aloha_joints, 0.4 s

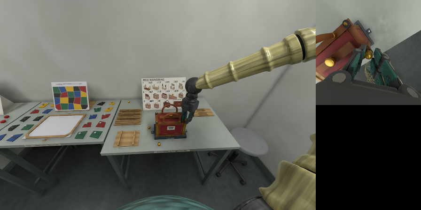R joints 159 44 13 129 -61 -54 108, 557 -325 180, 1 0 -100, -90 -43 -1, 24. Torso joints 605. Base. Camera 134 -23 649, 78 -21 -59, -26 -97 0
[2.775, 0.761, 0.222, 2.244, -1.070, -0.942, 1.882, 0.22, 0.605, 0.000, 0.000, 0.000]

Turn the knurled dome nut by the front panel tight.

[2.724, 0.893, 0.334, 2.243, -1.160, -1.066, 1.083, 0.22, 0.605, 0.000, 0.000, 0.000]
